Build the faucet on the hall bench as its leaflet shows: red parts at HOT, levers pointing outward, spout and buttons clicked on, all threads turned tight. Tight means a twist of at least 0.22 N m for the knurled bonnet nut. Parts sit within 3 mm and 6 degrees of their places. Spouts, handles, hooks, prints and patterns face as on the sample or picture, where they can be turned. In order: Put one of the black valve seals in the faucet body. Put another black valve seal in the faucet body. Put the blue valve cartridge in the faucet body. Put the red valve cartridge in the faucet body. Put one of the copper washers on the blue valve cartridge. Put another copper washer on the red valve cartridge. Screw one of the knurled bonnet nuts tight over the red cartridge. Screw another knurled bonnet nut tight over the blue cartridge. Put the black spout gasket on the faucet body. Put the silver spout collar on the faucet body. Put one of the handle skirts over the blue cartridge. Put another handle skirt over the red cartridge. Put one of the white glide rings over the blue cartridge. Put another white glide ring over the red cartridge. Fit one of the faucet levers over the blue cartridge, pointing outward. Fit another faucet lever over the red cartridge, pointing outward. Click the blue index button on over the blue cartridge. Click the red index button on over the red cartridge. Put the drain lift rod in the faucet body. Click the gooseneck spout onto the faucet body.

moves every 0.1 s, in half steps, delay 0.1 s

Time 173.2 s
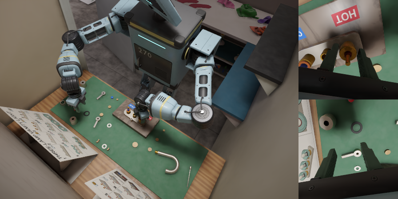C554 R422733393501600500532500595050e407675468 L511747385500600500548500412039e576672350

L500500500500390500500
L500500500500388500500
L502502501500388500500e507522504
L500500500500388500500
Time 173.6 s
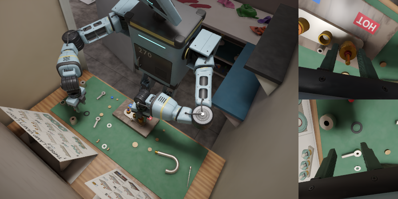C554 R422733393501600500532500595050e407675468 L511747385501600500599499485039e578678351

L500500500500388500500
L500500500500414500500
L500500500500458500500e503504502
L500500500500488500500
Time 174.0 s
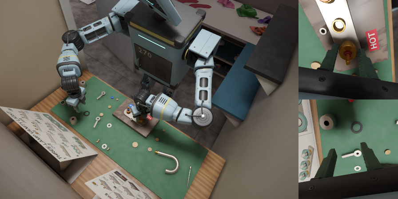C554 R422733393501600500532500595050e407674468 L511747385502600500590498543039e579681352

hold
hold
hold
L500500500499500502485
